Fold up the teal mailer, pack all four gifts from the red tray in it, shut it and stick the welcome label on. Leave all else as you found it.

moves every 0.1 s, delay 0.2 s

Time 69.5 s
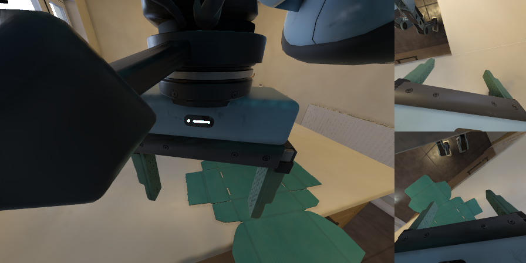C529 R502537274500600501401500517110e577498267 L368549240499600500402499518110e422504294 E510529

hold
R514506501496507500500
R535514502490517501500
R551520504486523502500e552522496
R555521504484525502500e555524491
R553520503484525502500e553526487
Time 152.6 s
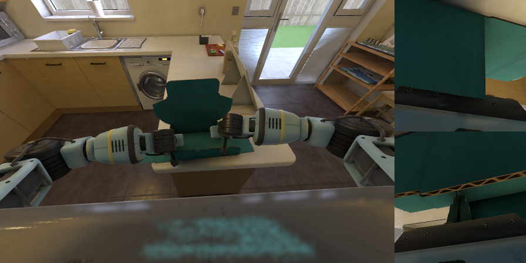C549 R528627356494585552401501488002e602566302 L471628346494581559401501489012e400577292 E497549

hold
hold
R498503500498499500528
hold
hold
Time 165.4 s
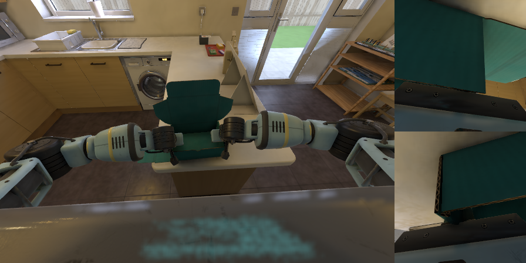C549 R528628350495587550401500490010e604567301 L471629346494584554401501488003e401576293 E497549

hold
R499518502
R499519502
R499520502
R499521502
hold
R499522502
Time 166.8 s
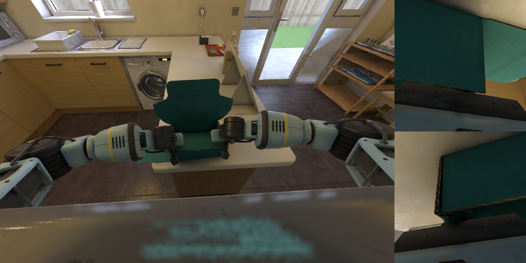C549 R529628350495587549401500490009e603567301 L471629346494584554401501488002e401576293 E497549

R498522502503499501509 L500510500501500501509
hold
R498521502503499501509
hold
hold
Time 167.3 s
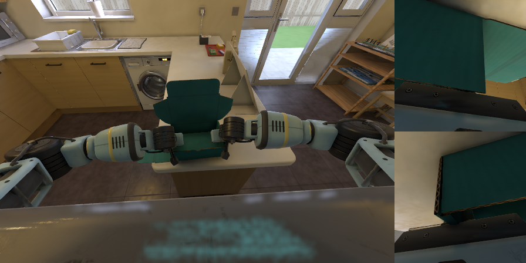C549 R528628350495587549401500490010e603567301 L471629345494584554401501488003e401576293 E497549

hold
hold
R499515502503500501490 L500510500501500500490
R499510502 L500510500501500500527
R498509502
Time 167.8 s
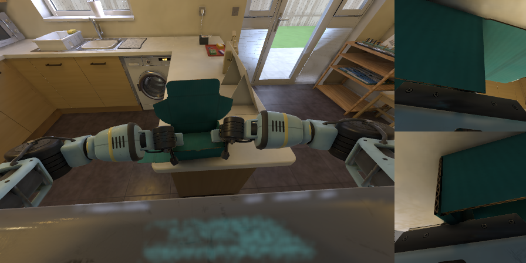C549 R528628350496587548401501490010e603567301 L471629345494584554401501488003e401576293 E497549

R498509502
hold
L497507498501499501503
L498491487
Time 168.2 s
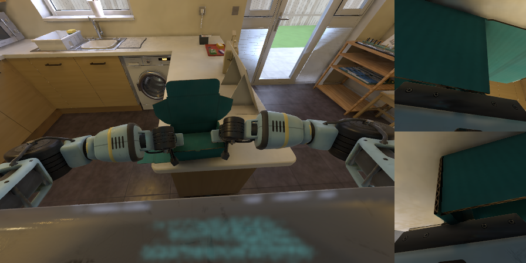C549 R528628349496587548401501490009e603567301 L471628345495584554401501488030e400576292 E497549

L501472476501500501503
R500509502504501501500 L503458471
L501458472500500499489
L488467483496500495500
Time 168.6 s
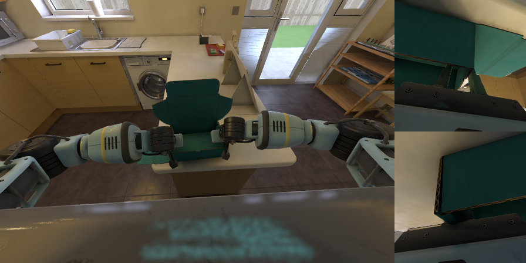C549 R528628349495587549401500489009e604567301 L472618336494583555401500488036e399573293 E497549

L474476495492501490481
L464482503490502486500
L460486505489502485500
R500509502503501502500 L457496505488499486500
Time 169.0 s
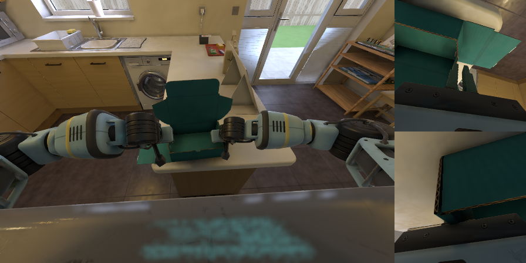C549 R528628349495587548401500489009e604567301 L463605332506588547401512489009e386566286 E497549

R500509502503501504500 L456505504487497487497
R500509502503501505500 L455510504486496487500
R499509502503501504500 L455511504486495488495
R499509502503501504500 L457512503486495488500
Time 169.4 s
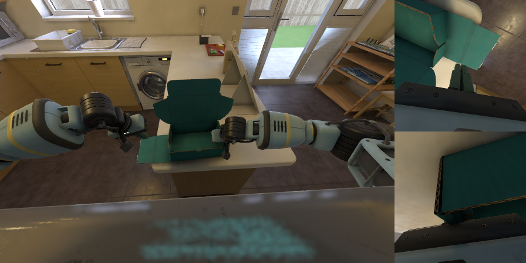C549 R528628349492587548401497489009e605567300 L444604334523592531406530482003e370562270 E497549

R499509502503501505500 L462516503487496488500
R499509502503501505500e505504495 L475528502489498491500
R499509502503501505500 L490539501492499494500
R499509502503501505500 L502543501493500496500
